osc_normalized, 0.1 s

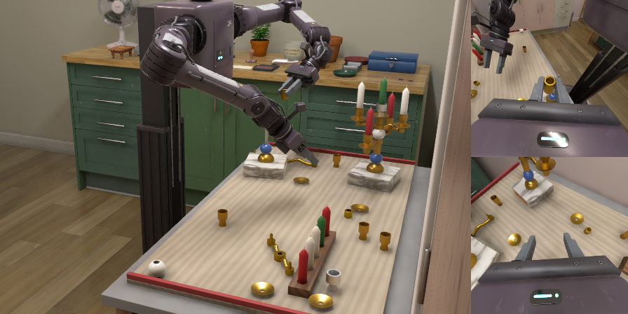R 480 -158 159, 53 47 -71, 66 -75 0, 57. L 330 72 296, -39 -77 -50, -89 46 0, 21. Base. Camera 835 -1698 729, -34 88 -34, 93 36 1

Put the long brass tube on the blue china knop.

[0.038, -0.046, -0.043, 0.001, -0.006, -0.110, -0.04, -0.077, -0.064, -0.009, -0.005, 0.000, -0.084, 0.79, 0.000, 0.000, 0.000]
